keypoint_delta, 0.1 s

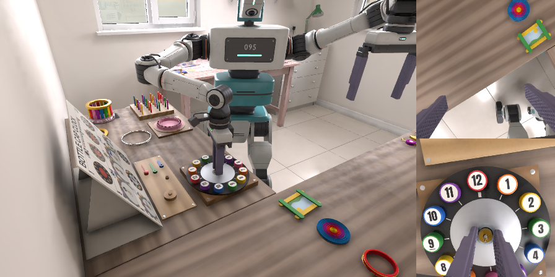R 37 493 669, 0 100 0, -23 0 97, 27. L 476 221 655, 0 100 0, -100 0 -10, 128. Base. Camera 537, 0 49 87, 100 -1 0

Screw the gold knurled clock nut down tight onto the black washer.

R500500500519500509481500490 B500500500
